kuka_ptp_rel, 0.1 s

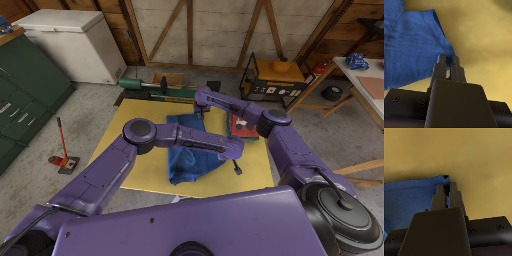R joints 70 23 94 64 -86 -86 69, 619 -135 16, 13 -1 -99, 0 -100 1, 10. L joints 79 -20 69 78 -85 -79 127, 324 -216 17, 14 -11 -98, -1 -99 11, 11. Torso joints 780. Base. Head -8 58. Camera 117 -10 682, 53 -7 -85, -14 -99 0

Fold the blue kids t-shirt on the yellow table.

R: PTP_REL {A1 0.03, A2 -0.16, A3 -0.04, A4 -0.10, A5 0.04, A6 0.06, A7 0.05}
R: GRIP(4.6)
L: PTP_REL {A1 0.03, A2 0.07, A3 -0.06, A4 0.12, A5 -0.06, A6 0.10, A7 0.07}
L: GRIP(5.7)
